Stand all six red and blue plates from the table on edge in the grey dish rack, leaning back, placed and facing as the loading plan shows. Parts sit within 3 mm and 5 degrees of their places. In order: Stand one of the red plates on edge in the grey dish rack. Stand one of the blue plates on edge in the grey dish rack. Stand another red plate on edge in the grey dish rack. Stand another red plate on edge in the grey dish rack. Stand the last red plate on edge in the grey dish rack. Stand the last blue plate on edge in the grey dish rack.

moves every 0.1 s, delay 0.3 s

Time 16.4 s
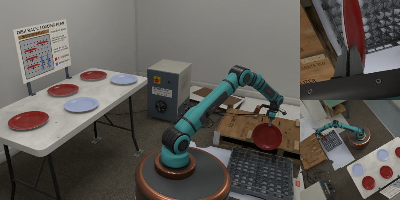C526 R748793740498600502453501412003

R528533498504497496500
R516525499
R508517500
R503509500501499499500
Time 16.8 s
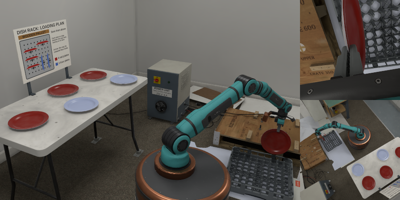C526 R765805739503599510459511410003

hold
hold
hold
hold
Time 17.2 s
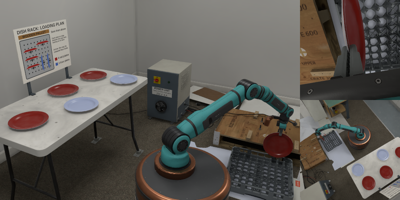C526 R768812739505599512460513409003

hold
hold
R499497501
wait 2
R498520500500501499500
R497543500
R496563499
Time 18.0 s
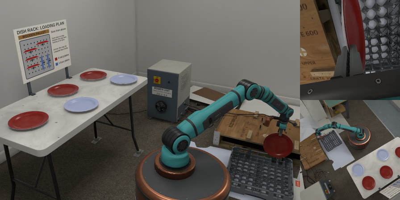C526 R768812739505599512460513409003

R497567499
R499558500498500501500
R500547502497500501500
R501533504496500502500
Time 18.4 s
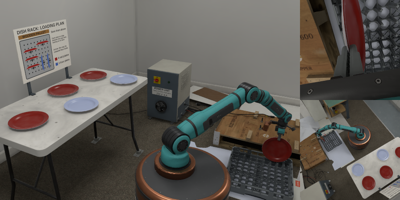C526 R767828739505599512459513410003

R501521505496500501500
R501511504
R501506502498500500540
R501502501499500500540
